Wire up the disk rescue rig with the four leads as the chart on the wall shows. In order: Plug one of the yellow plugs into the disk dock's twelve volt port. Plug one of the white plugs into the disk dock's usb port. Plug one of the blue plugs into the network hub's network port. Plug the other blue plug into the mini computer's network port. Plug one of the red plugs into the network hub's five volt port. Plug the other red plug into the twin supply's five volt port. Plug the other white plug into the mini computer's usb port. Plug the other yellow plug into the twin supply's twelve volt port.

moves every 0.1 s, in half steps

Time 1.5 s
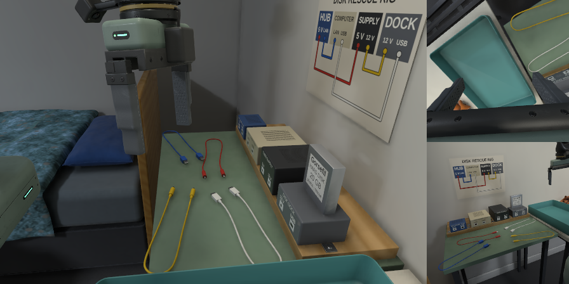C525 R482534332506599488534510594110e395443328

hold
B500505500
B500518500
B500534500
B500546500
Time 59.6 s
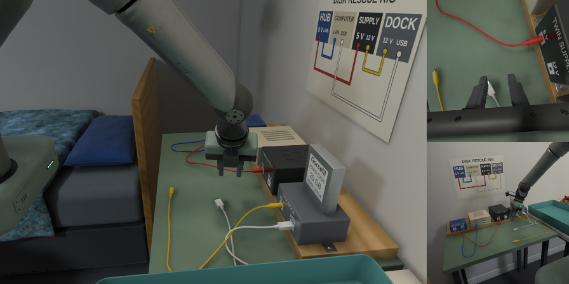C525 R507591402500591542600500499032e446478347

R474522476502448501500
R479526479502456501500
R484528485500472500500
R490526493500488500500
R493520496500496500500
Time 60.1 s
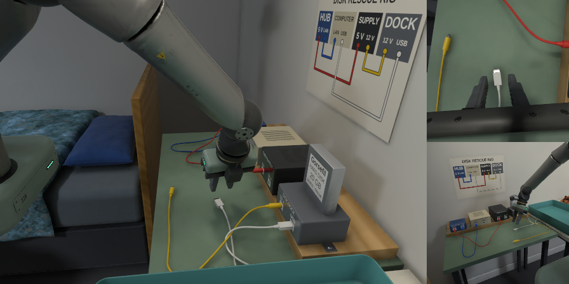C525 R502597397486590540595500532032e449485341

R499514498
hold
hold
hold
R499516504500498500500
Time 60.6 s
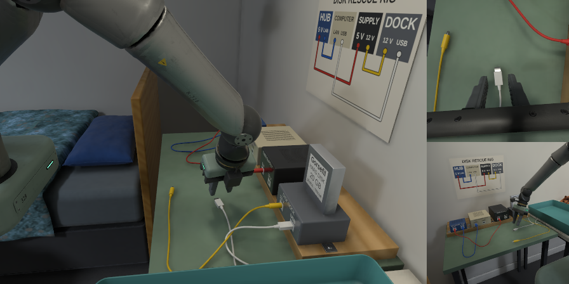C525 R502599397486591540594500533032e450486341

R498532506500496500500
R499538504
R498536501500498500500
R498528499
R502518501
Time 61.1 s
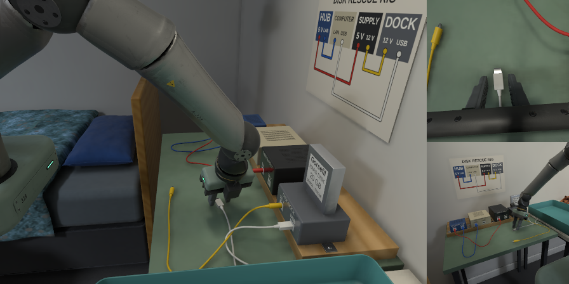C525 R501608397485590540594500535032e454492341

R500508500
hold
hold
R500500500498500499468
hold
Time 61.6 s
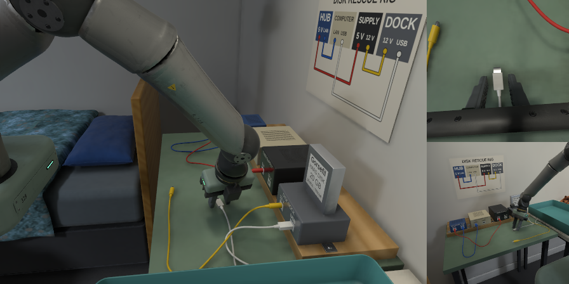C525 R501609397485591540594500535030e454493341

hold
hold
hold
hold
R501480502502502501500
R503458505500508500500
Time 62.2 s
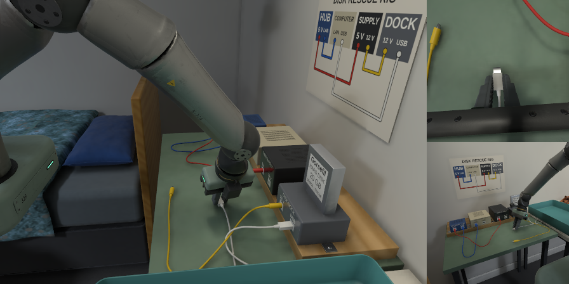C525 R502606398486591540594500534014e453492341

R504444514500522500500
R507444525500538500500
R513450535500548500500
R514458544500552500500
R515470550500556500500
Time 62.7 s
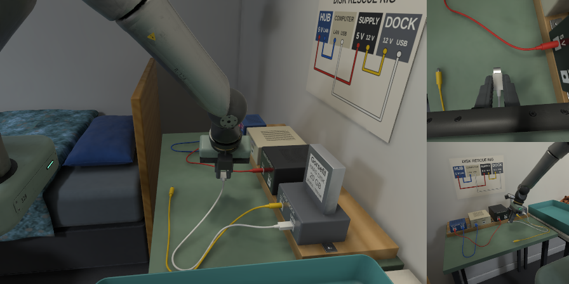C525 R504593407503591542600500494014e447478348

R513478550500558500500
R513484550500556500500
R513490550500556500500
R515494550500558500500
R513494550500558500500
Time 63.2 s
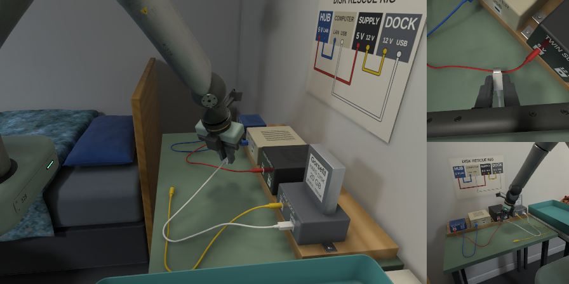C525 R507590419522591536585500447014e443469367

R515496550500558500500
R514502552498558499500
R513504554498558499500
R515506556500558500500
R517512557500556500500
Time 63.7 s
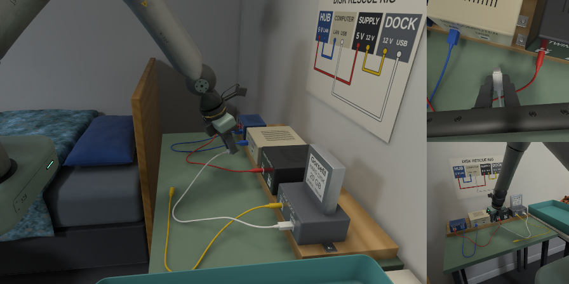C525 R512590435538591517540501408014e435467401

R518520559498552499500
R522526554498540499500
R525532545500528500500
R526526526500516500500
R523516513
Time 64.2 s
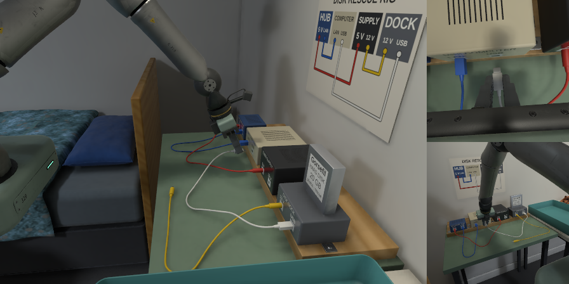C525 R518597447542591505512500401014e429480428

R518506503
R512502501
hold
hold
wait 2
R506500500
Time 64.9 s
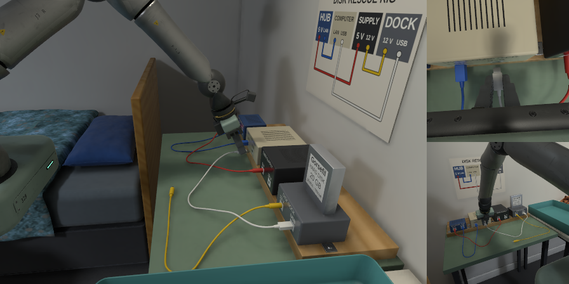C525 R520597447542591505512500401014e431483429

R513500500
R513500500
R512500501
R514500502
R518500503
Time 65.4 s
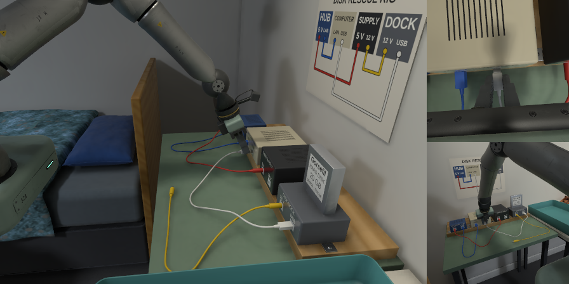C525 R523597447541591505513500401014e433484429

R524500503
R529502502
R529502502
R524502503502500494500
R524502503502500492500
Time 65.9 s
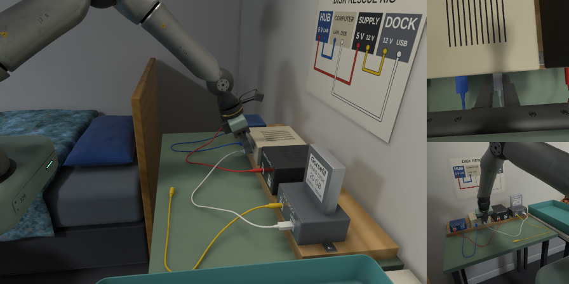C525 R525597447539592505512500401014e434486429

hold
R516502501
R506502500
R502500499501500496500
R498500499
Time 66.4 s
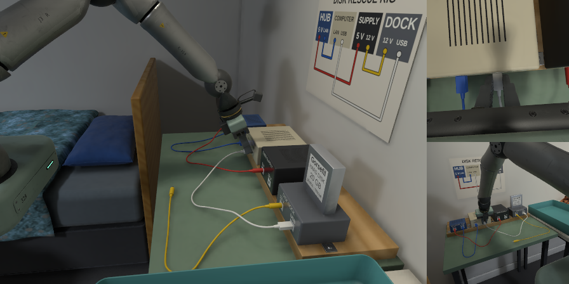C525 R525597447542591506512501401014e433485428

hold
hold
R497500497499500502514
hold
hold
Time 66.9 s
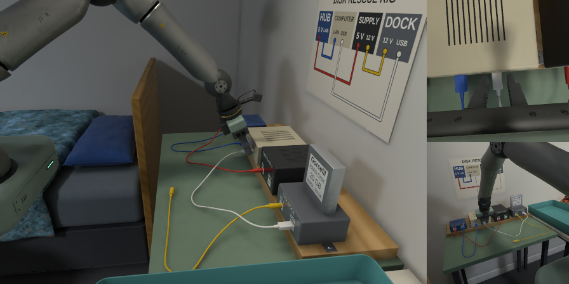C525 R524597447541591506512501401028e433485428

hold
hold
hold
R493482496
R480466490500496500500
R461464478500482500500
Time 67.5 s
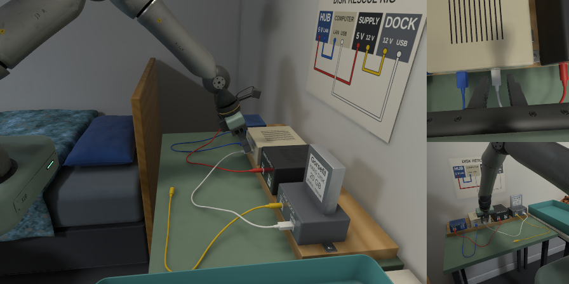C525 R522594446541591506514500401028e431481427

R445476467500470500500
R438486461500460500500
R436492461500454500500
R438496461499450502500
R442496462499448502500
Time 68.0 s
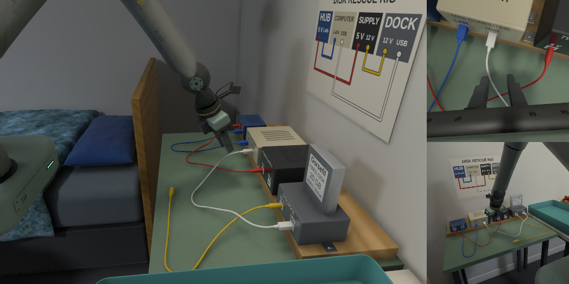C525 R506590436536591520550500413028e433466401

R446498463499448502500
R447500462499448502500
R448502464501446502500
R448502464502446501500
R447504462500448500500
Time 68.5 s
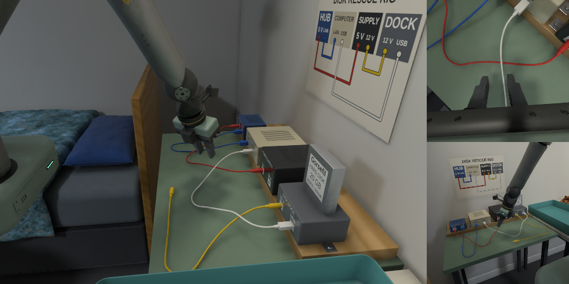C525 R491590425522591535585500448028e437463371

R445506461499448502500e498508422
R443510459499450502500
R441514458499452502500
R443520460500458500500
R448526464500466500500
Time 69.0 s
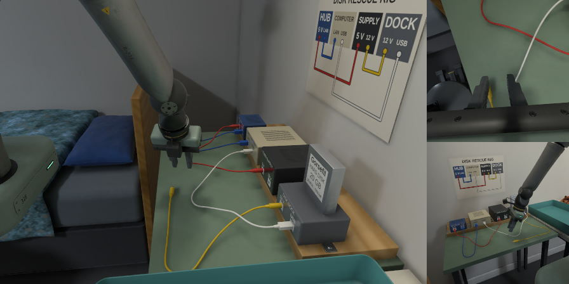C525 R476593414504591540600499491028e436466352

R460528472499478502500
R476528483499490502500
R488522492
R495514496500498500500
R500506500
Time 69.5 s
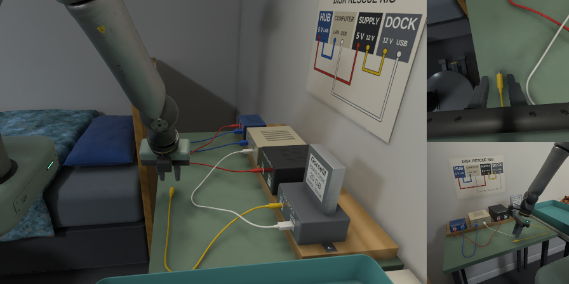C525 R469599410499591540600500502028e438470347

hold
hold
hold
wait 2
R501516496
R502532494
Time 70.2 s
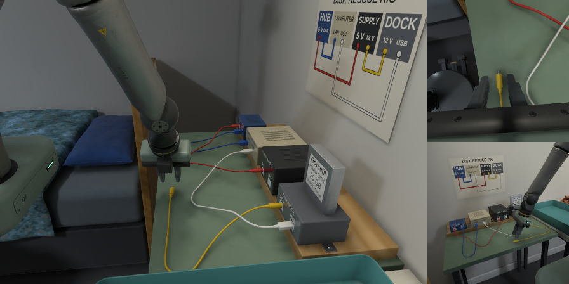C525 R470600409499592540600500502028e440471347

R503540497
R500536500
R500528500
R500518500
hold
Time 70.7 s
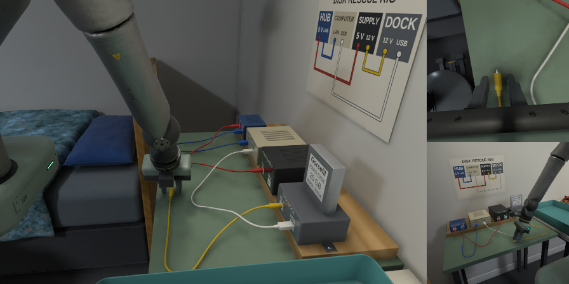C525 R470609409499591540600500502028e445477348

R500502500
R500500500500500500471
hold
hold
hold
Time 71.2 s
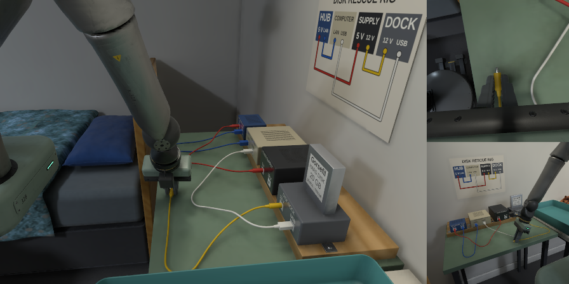C525 R470609409499591540600500502010e445477348

hold
hold
R502480499500502500500
R507460498500508500500
R520448497500520500500
R534448497500534500500
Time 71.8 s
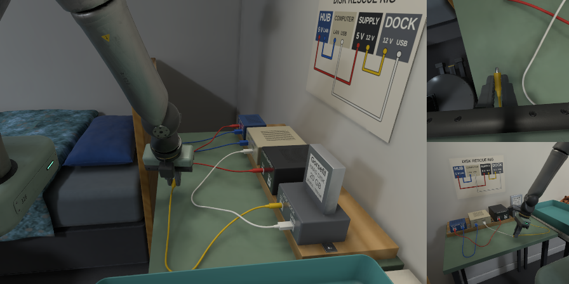C525 R473600409504592540600500491010e440471348

R547458495500544500500
R556470493500550500500
R561480491500552500500
R559488492500554500500
R557492491500554500500
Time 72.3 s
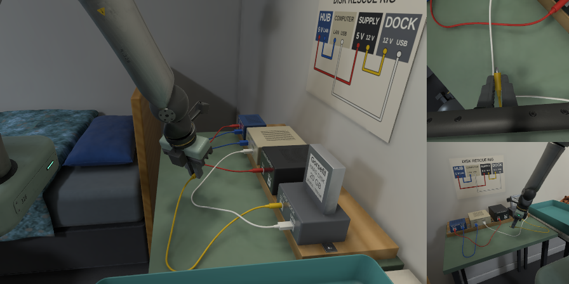C525 R488594407521592534584501445010e436465356

R559494492500554500500
R559498492498554499500
R559500492498554499500
R559500492498554499500
R559502490500554500500
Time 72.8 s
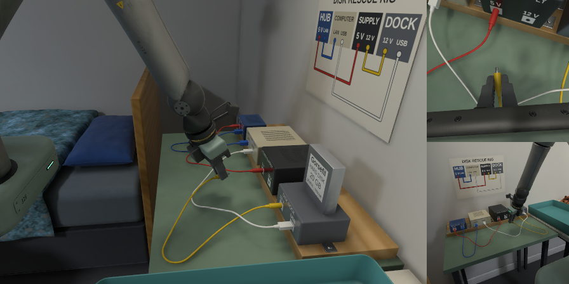C525 R505593405535592519546501411010e437464375

R565508492500552500500
R567512490498548499500
R564516494499536498500
R557518498499524498500
R542516498500512500500
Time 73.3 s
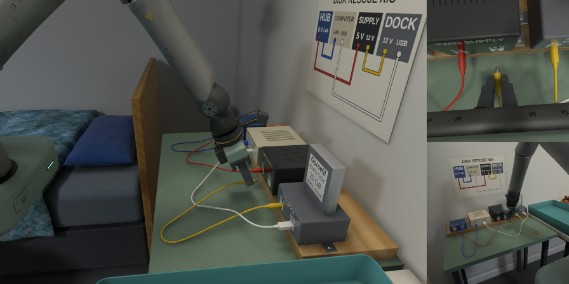C525 R522597403540592505513500401010e441472396

R529508500
R517502499
R510502501
hold
hold
hold
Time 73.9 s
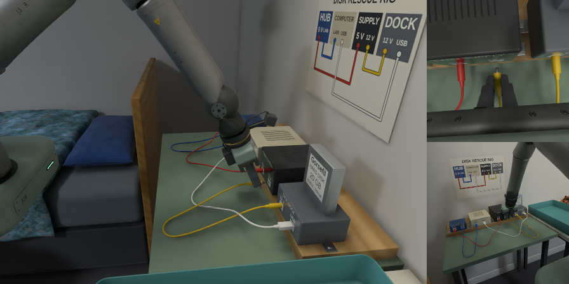C525 R525598403540592505512500401010e444475397

R506500500
R513498500
R515498500
R513498500e502508513
R514500502e504510514
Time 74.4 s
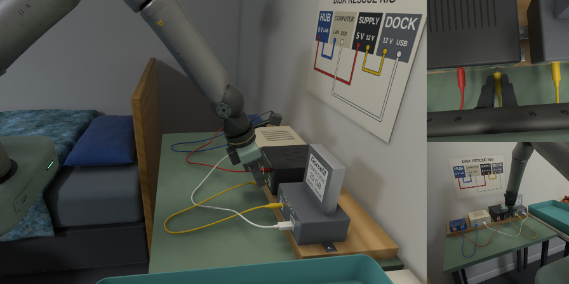C525 R528598404539592506513501401010e445476398

R518500501e505510510
R522500502499500498500e507510504
R529500502
R529500502500500494500
R525500501500500492500
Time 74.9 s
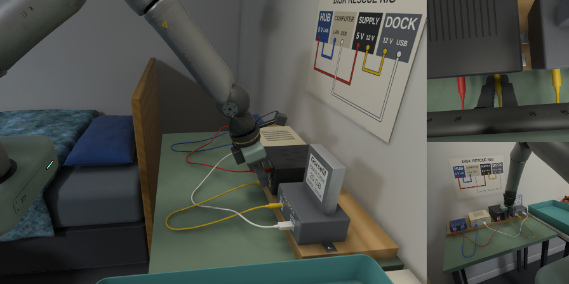C525 R530598404538592505513500401010e446478400

R523500500501500490500
R520500502501500488500
R515500500500500492500
R504500499501500498500
R501500498500500500500
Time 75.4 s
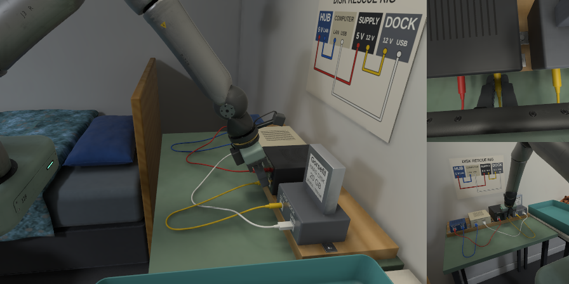C525 R530598404541591506513500401010e446477399

R496500499
hold
hold
R496500499499500502518
hold
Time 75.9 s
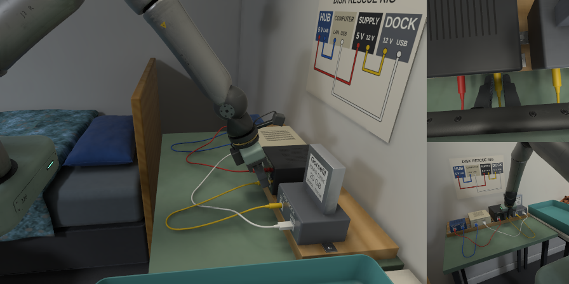C525 R530598404540591505513500401027e445477398

hold
hold
R500496500
R496478499
R489454501
R474432509
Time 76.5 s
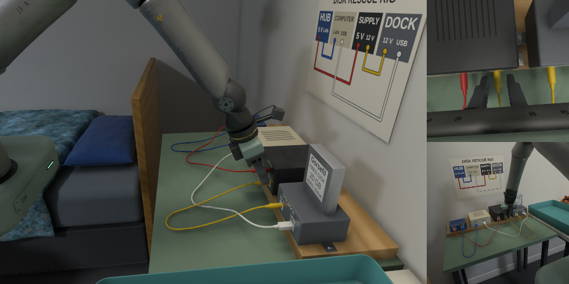C525 R529593404540591505513500401028e442474399

R460418515
R445412530
R438412540
R435416552499500498500
R435420558
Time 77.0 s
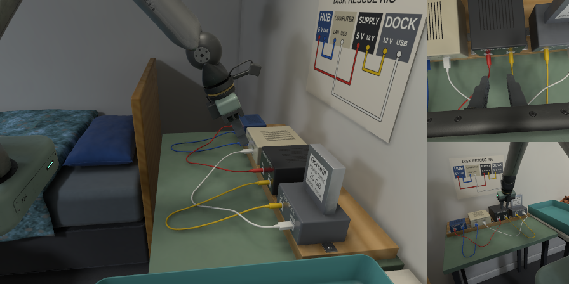C525 R514569412542591505513500401028e420458404

R438426563
R444434563
R455450554
R468464539
R482478526
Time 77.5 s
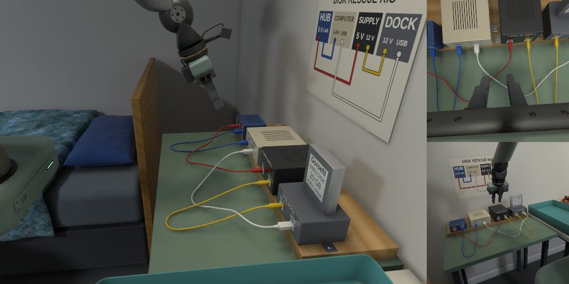C525 R500553427542591505513500401028e402451407

R489488516
R496496507
R499498502
Re496502507
hold
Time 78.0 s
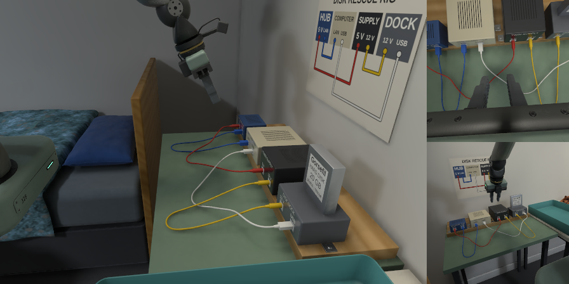C525 R499551429542591505513500401028e399450408

hold
R500500500500500500540
R500500500500500500540
R500500500500500500540
R500502500500500500540
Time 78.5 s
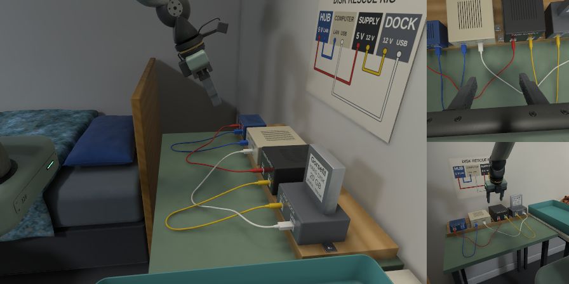C525 R499551429542591505513500401068e399451408

R500500500500500500540
R500500500500500500540
R500500500500500500540
R500500500500500500521
hold
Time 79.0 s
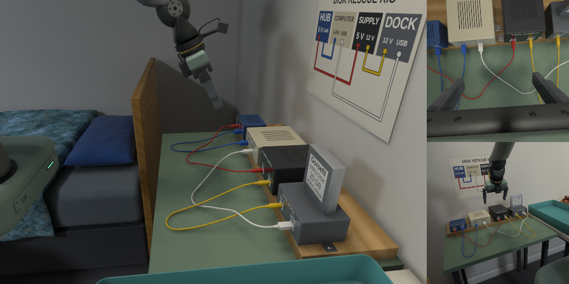C525 R499551429542591505513500401110e399451408

R500500500
hold
hold
hold
hold
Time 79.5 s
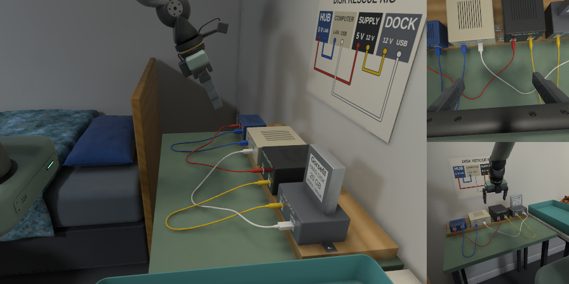C525 R499551429542591505513500401110e399451408

hold
hold
hold
hold
hold
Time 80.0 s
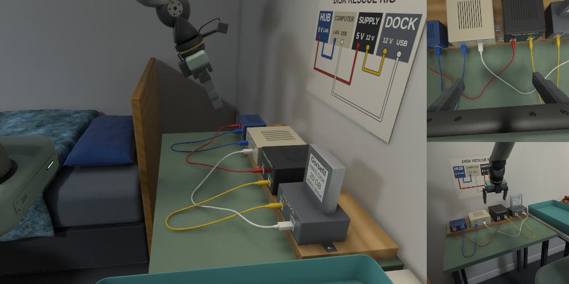C525 R499551429542591505513500401110e399451408

done
